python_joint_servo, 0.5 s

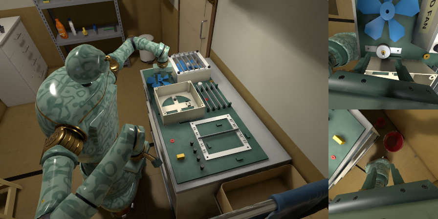R joints 133 63 -97 132 151 -117 118, 387 -251 993, 1 -1 -100, -17 -98 1, 38. L joints 81 85 -56 130 139 -124 12, 381 370 926, 0 0 -100, 97 23 0, 68. Torso joints 211. Base. Camera 544 -548 1659, -12 67 -73, 99 14 -4
right.servo_j([2.314, 1.099, -1.693, 2.295, 2.632, -2.049, 2.062])
right.gripper.move(0.038)
left.servo_j([1.420, 1.486, -0.980, 2.274, 2.431, -2.166, 0.209])
left.gripper.move(0.068)
torso.move(0.211)
base.move(0.000, 0.000, 0.000)

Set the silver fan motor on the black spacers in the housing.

left.servo_j([1.394, 1.496, -0.989, 2.286, 2.374, -2.114, 0.202])
